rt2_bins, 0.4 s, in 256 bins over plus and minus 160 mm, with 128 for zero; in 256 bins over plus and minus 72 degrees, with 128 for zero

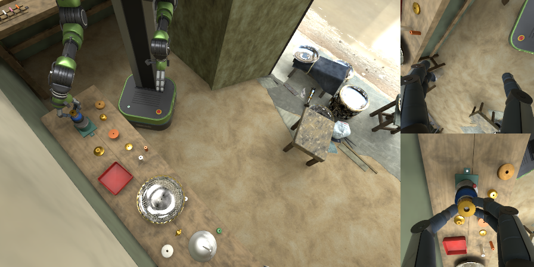R 614 -145 179, -2 0 -100, -87 49 1, 24, tips 0 -24 144, 12 17 146, -12 18 146. L 329 246 157, 43 4 -90, -90 -9 -43, 126, tips 0 75 145, 12 -74 147, -12 -74 147. Base. Camera 1081 479 1226, -41 2 -91, -14 99 9

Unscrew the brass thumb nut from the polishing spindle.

0 129 128 128 127 127 149 237 128 126 130 128 130 129 128 129 129 128 128 128 128 128 128 0 128 128 128 128 128 128 128 128 128 128 128 128
